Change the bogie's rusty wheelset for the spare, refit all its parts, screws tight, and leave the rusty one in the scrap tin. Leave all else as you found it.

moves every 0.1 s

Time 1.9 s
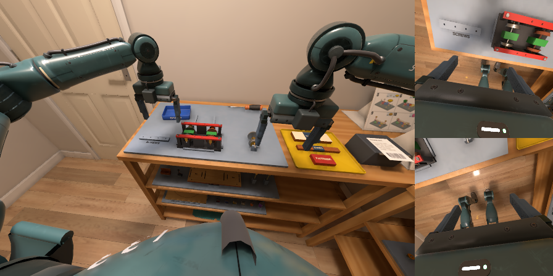C542 R548565314500600500599500485110e613520277 L460571354500600501599500485110e401528307 E509543

hold
R500497500 L500497500
R500490500e500491500 L500490500e500491500
R500482500e500482500 L500482500e500482500
R500478500e500478500 L500478500e500478500
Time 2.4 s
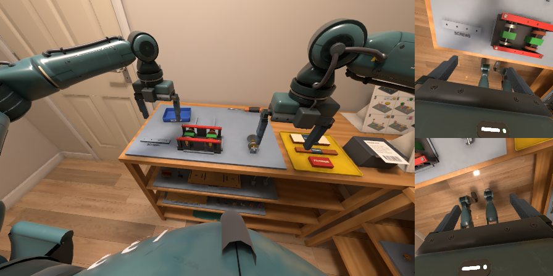C542 R548564314500600500599500485110e613521277 L460571354500600501599500485110e401529307 E509543

R500478500e500478500 L500478500e500479500
R500481500e500480500 L500481500e500480500
R500488500e500486500 L500488500e499485500
hold
hold
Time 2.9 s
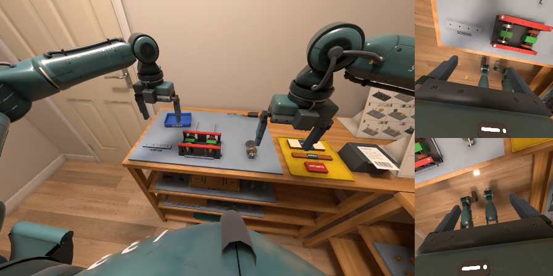C542 R548565314500600500599500485110e613520277 L460572354500600501599500485110e401528307 E509543

hold
hold
hold
L500500500 B507502508
B520505522
B535509538
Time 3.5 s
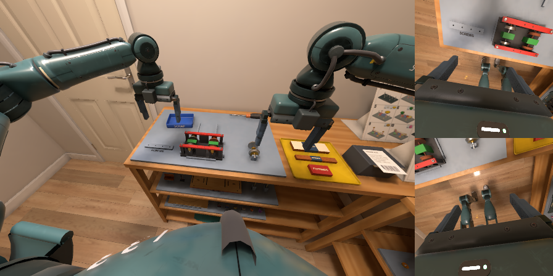C542 R548565314500600501599501485110e612521278 L460571354500600501599500485110e401528308 E509543

B546513549
B552516556
R499500500 B554516558
B550515555
B541512545
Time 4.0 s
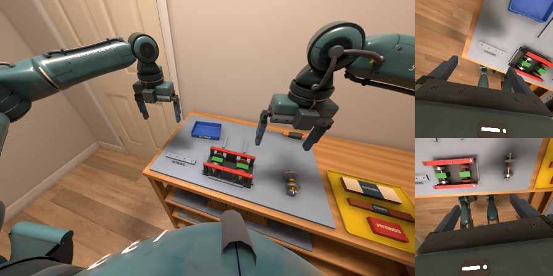C542 R548565314500600500599500485110e613520277 L460572354500600501599500485110e401528307 E509543

B528508532
B513503516
hold
hold
hold
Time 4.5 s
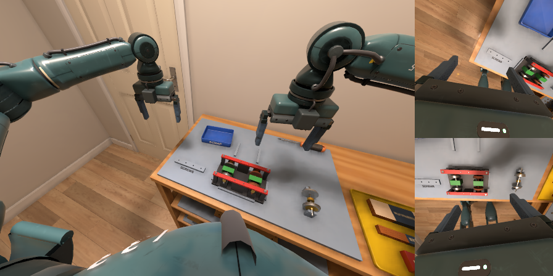C542 R548565314500600500599500485110e612520278 L460571354500600501599500485110e401528307 E509543

hold
hold
hold
hold
E488502
E461506
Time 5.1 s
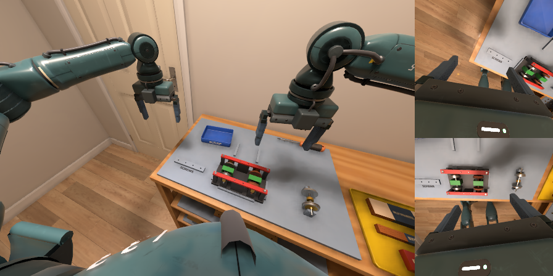C542 R547565314500600500599500486110e612520278 L459571354500600501599500486110e400528306 E508543

E431511
E411515
E411515
E433511
hold
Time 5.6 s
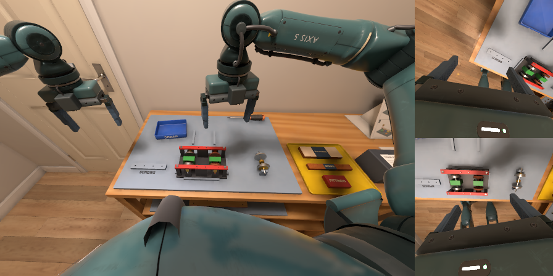C546 R510564327500600500596500526110e584519319 L413570328500600501597500526110e378526262 E485546

hold
hold
hold
hold
hold
R500500501500501500460
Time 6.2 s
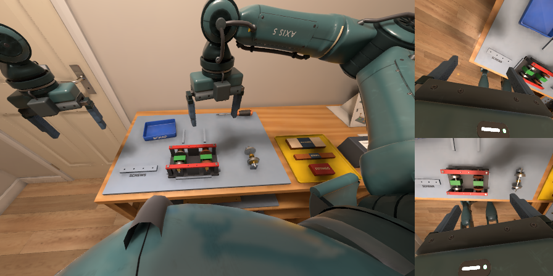C547 R505564327500600500595500531110e579519324 L408570323500600501595500531110e377526255 E482547

R502502505500509500460
R505504510501519500460
R509507518502533500500
R512509525503546500500
R513510529503554501460e510500496
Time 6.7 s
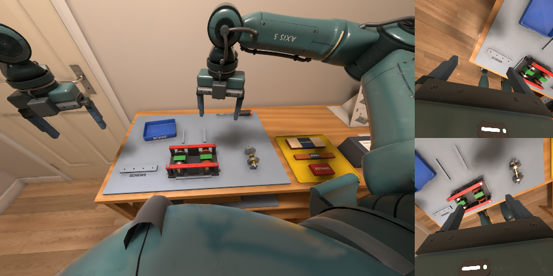C547 R509567336501600503596500474088e582520323 L408570323500600501595500531110e377526255 E482547

R514510530503556502460e509500496
R514510530504556502460e508502497
R514511530504556503467e508503497
R514511530504557504500e506503498
R514510530504557504500e504503499
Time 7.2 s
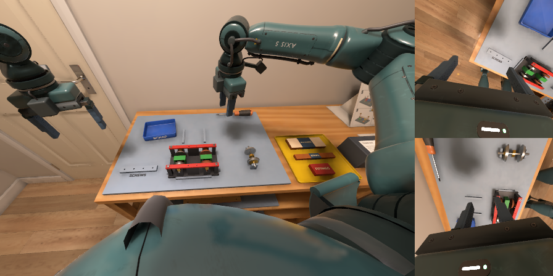C547 R516573353501600508522508403043e586521322 L408570323500600501595500531110e377526255 E482547

R514511530504556505500e504504499
R514511530504556505500e502505500
R515511530504556506500e502505500
R514510530505556507500e500504501
R514510530505556507500e498504502
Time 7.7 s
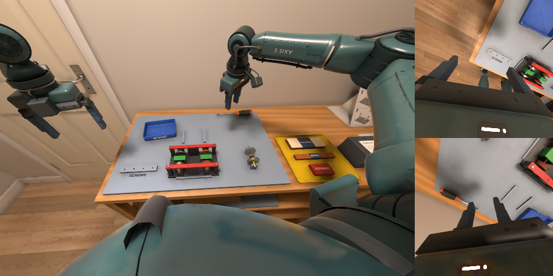C547 R524579370502599514425511434042e587523322 L408570323500600501595500531110e377526255 E482547

R513511530505556508500e498505502
R514511530505556509500e497507503
R514511530504556509500e495505503
R514510530505556510500
R514510529505556510500
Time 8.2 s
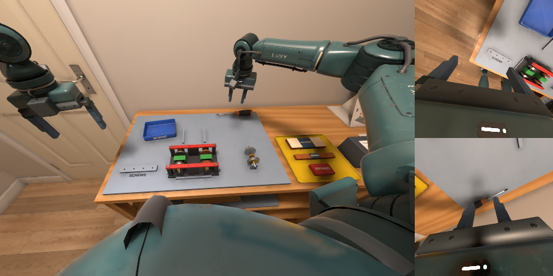C547 R532584386503598520406496534042e584526323 L408570323500600501595500531110e377526255 E482547

R514511529505556511500
R513511530505555512500
R512513527506555512500
R511516524506552512500
R510525520504539509500
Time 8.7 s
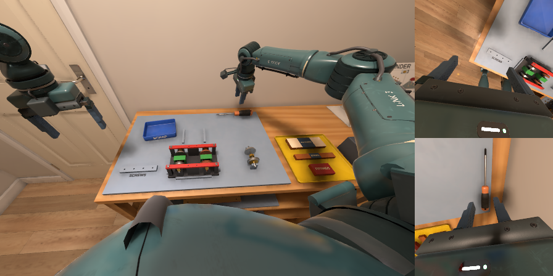C547 R538592401504597525481476595042e580531326 L408570323500600501595500531110e377526255 E482547

R508533516502524506500
R504531509501511503500
R501522503
R500511500
hold
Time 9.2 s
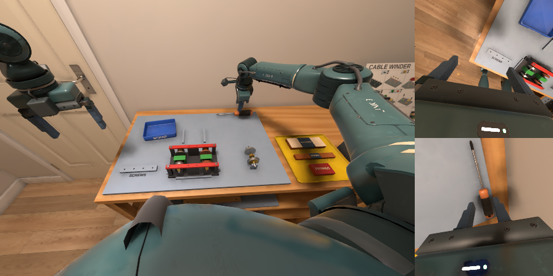C547 R540604405504597526496475597042e576538327 L408570323500600501595500531110e377526255 E482547

hold
hold
R500500500
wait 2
R500508502500500500497
R500517505
R500525507
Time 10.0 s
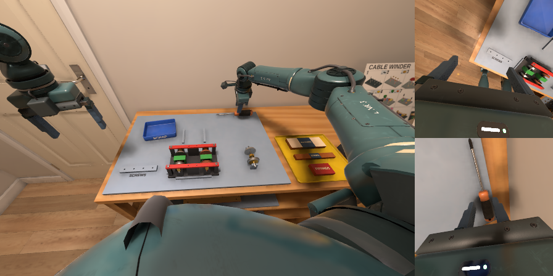C547 R540609406504597526496475597039e575540328 L408570323500600501595500531110e377526255 E482547

R501527507501499500500
R500525506
R501519505500500500500
R500510503
hold
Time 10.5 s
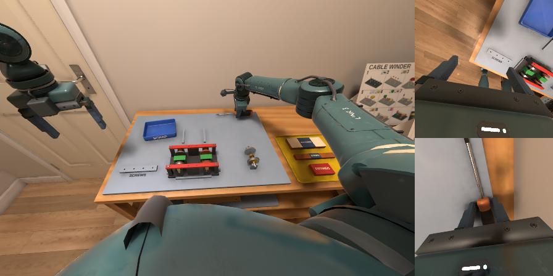C547 R540619409504597526495474597039e569547329 L408570323500600501595500531110e377526255 E482547

hold
R500500500500500500461
hold
hold
hold
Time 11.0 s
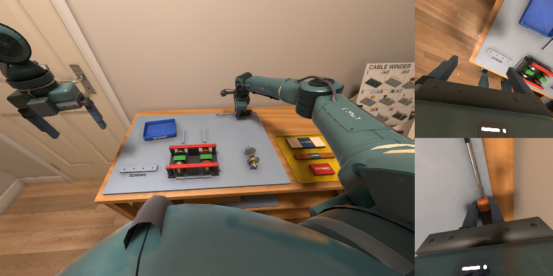C547 R540619409504597526495474597026e569547329 L408570323500600501595500531110e377526255 E482547

hold
hold
R500492500 L502499500500500499460
R500481500 L505498500501500498500
R500465500e507478500 L509495499501500496500
R499453499500499500500e508473500 L513493499502500495500
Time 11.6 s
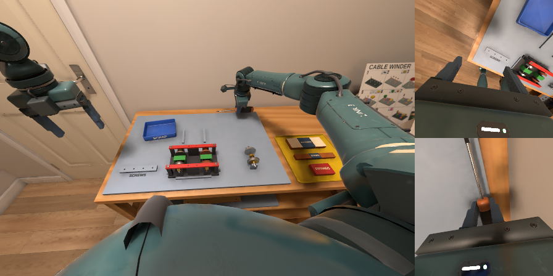C547 R540611408504597526495474597026e571542329 L410569323503600501595497531089e377526255 E482547

R493451492498491500500 L516491499503500493500
R484457482495480500500 L519490498503500492500
R474469471493465500500 L520489498502500491500
R466480462492452502500 L521489499502500491500
R463485459493447504500 L521489499503500491500
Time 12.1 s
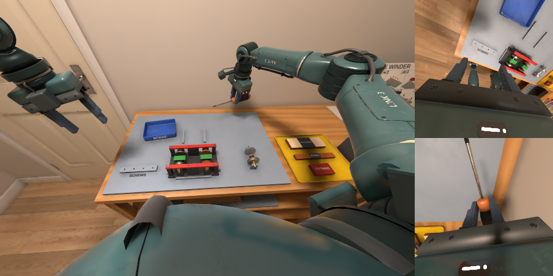C547 R530591396492598516449482584026e578532327 L420563323518598506593481531070e376526254 E482547

R461486457495446506500 L521489499503500491500
R460486456497446509500 L521488499503500491500
R461487457499446511500 L521488499503500491500
R462486457502447513500 L520489499503500491500
R462486456504448515500 L520489499503500491500
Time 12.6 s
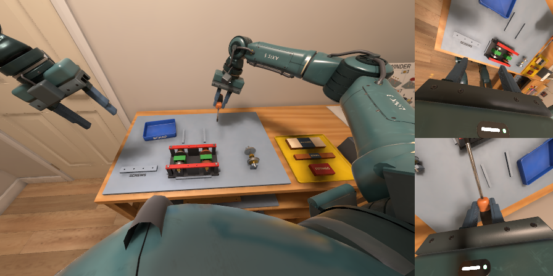C547 R509583373471595494404471502026e580534326 L432557322534593512589464529070e375527253 E482547

R462485457506449518500 L520488499503500491500
R461485457507450520500e497507501 L521488499502500491500e499499498
R461485457510451523500 L521488498503500491500
R462484457512453525500 L520488498503500491500
R463484458514455527500 L520489499503500491500
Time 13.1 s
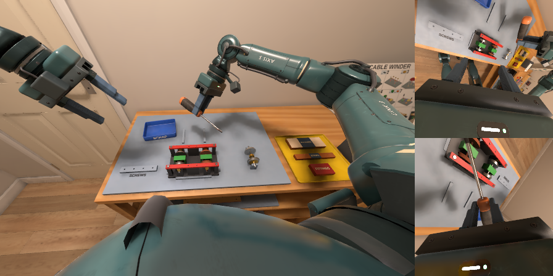C547 R488575349451583472459450424026e579539327 L443550321549585517581448527070e375528253 E482547

R463484458515457528500 L520489499503500491500
R464484459516460530500 L517489499502500492500
R466485461517464530500 L514491499502501493500
R474489470514473524500 L510494500
R483492481509483516500 L506497500501500498500
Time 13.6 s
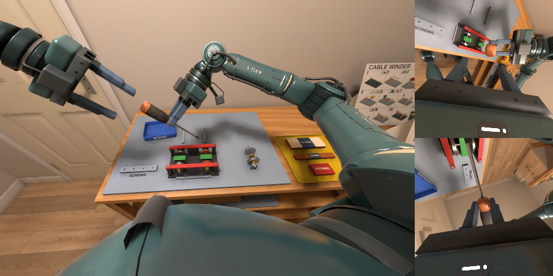C547 R470567328439565454541477412026e572549328 L452545321560578519574437524070e376529254 E482547

R492496491504492508500
L500500499500500499500
hold
R500500501500500500500 L500500500
hold
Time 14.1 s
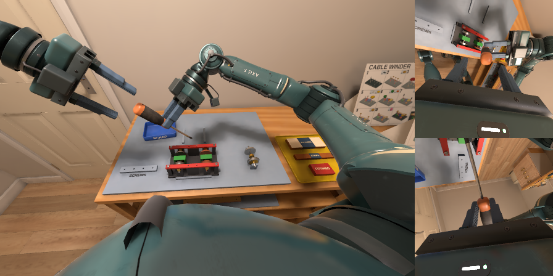C547 R468566325438562452549483414026e571550328 L452545321561576520573436524070e375529254 E482547

hold
hold
L505505502500500500478
L511511505
L518519508500499500500
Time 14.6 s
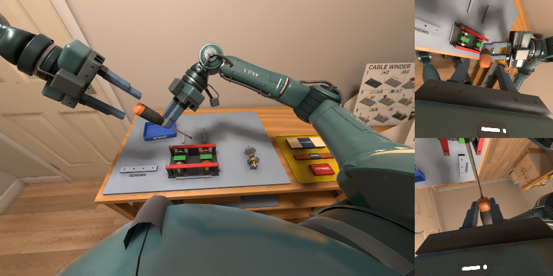C547 R468566325438562452549483414026e571550328 L456548322561576520573436524055e376530255 E482547

L522525509
L523527509e509505515
L520525508
L516520505
L512515504
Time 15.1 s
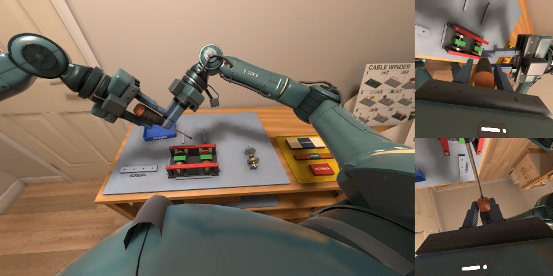C547 R468566325438562452549483414026e571551328 L466561326561576520573436524048e380534262 E482547

L506508502
hold
hold
L500499500500500501460
L500499500500500501460
L500500500500500500460
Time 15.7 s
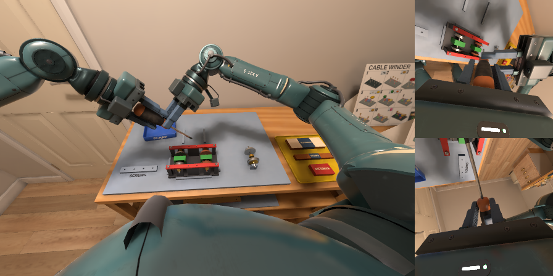C547 R468566325438562452549483414026e571551328 L467563326561577520573436524036e381535263 E482547

L500500500500500500464
hold
hold
hold
hold
R500500500500500500524
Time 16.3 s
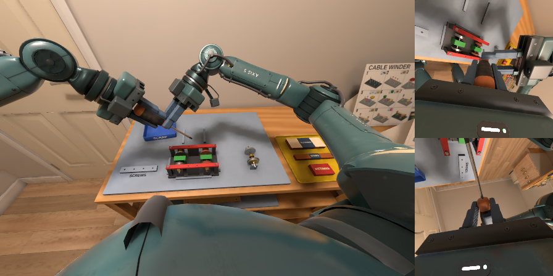C547 R468566325438562452549483414026e571551328 L467563327560577520573436524029e381535263 E482547

hold
hold
hold
hold
hold
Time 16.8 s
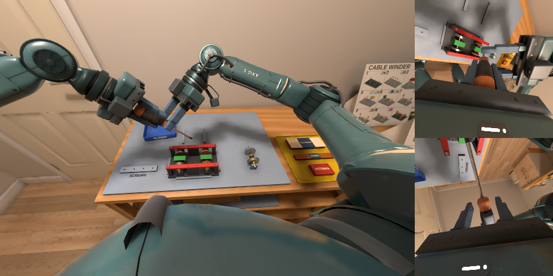C547 R468566325438562452549483414050e571551328 L467563327560577520573436524029e381535263 E482547

R503497501
R508492505
R516485511
R525478518
R536482520501500497500 L500500499503504501500
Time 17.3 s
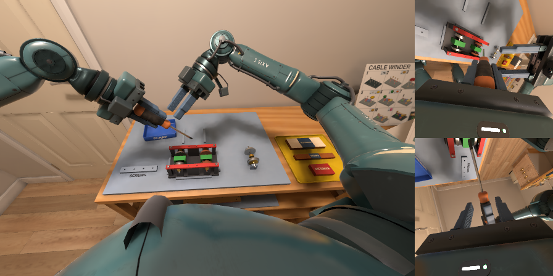C547 R477559332438562453549484414050e574548327 L467563326560577520573436523029e381535263 E482547

R546495517504501493500 L500501499507510504500
R551507512506502489500 L499501498514520509500
R552514509507502487500 L499501496521533515500
R552518508507502487500e531490485 L499502495525542518500e507494508
R552520509507502487500 L499502495526546518500
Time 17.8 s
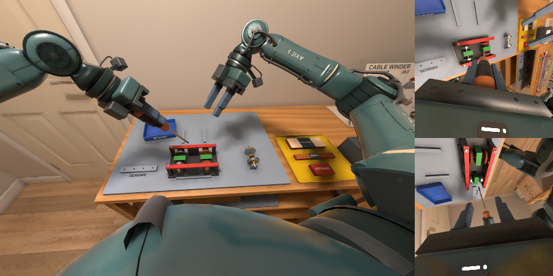C547 R505564338451579463542484411050e591542321 L467563325552584517581458459029e383533266 E482547

R552519509507502487500 L499502495525548518500
R552518508507503487500 L499501495523549517500
R553518508507503487500 L499502495521550517500e508496509
R553518508507502487500 L499502495520551516500e508493508
R552518508508502488500 L498501495518552516500
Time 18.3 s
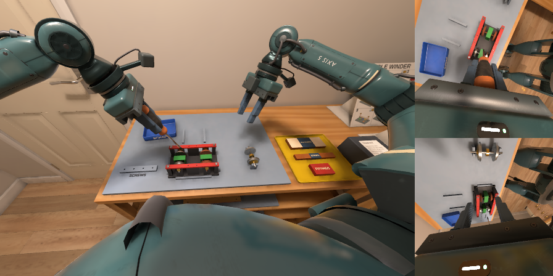C547 R533574343470593477534488407050e605540310 L466564322536592512514507401029e387531271 E482547

R552518508508503488500 L498502495516553515500
R553518508508503488500 L498501495515554514500
R553517509508503487500 L499502494513555514500e510496509
R552516509508503488500 L499501494511555513500e509495508
R550516508508503489500 L498501495509555513500e510494508
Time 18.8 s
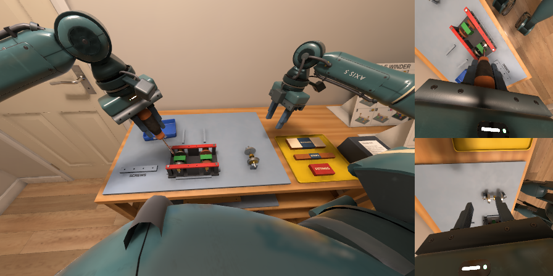C547 R562584347491599493527496404050e616540298 L465565319520598507421520443029e392530275 E482547

R542514507507503490500 L498501495507556512500
R530509505505502493500 L498501495504556511500
R517505503502501496500 L498502496502556510500
L499502496501555509500e511497508
L499503496500544507500
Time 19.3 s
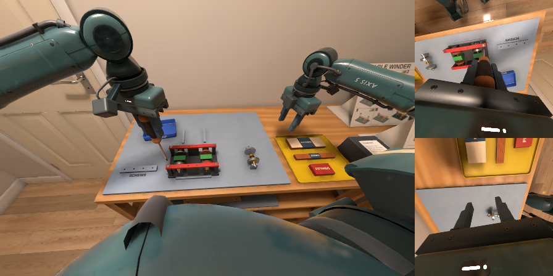C547 R574587349500600499524499403050e620539291 L465566316503600501409503541029e398529280 E482547

L499506497500527505500
L500507498500513502500
L500503499
L500500499500501500500
hold
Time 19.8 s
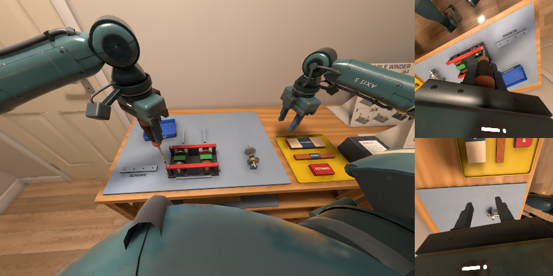C547 R573587349500600499524499403050e620539291 L464568315500600500418500557029e399530281 E482547

hold
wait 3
L504503498
L507507497
L505509497
L502508499
